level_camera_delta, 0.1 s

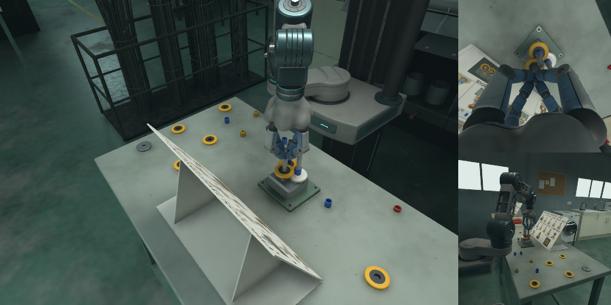R 108 500 577, 0 100 0, 60 0 -80, 12, tips 0 -15 156, 16 0 155, 0 15 155, -15 0 156. Base. Camera 1503, -4 65 76, 100 6 0

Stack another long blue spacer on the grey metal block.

R500524500500500500488t500515491i476500485m500476484r524500484 B500500500
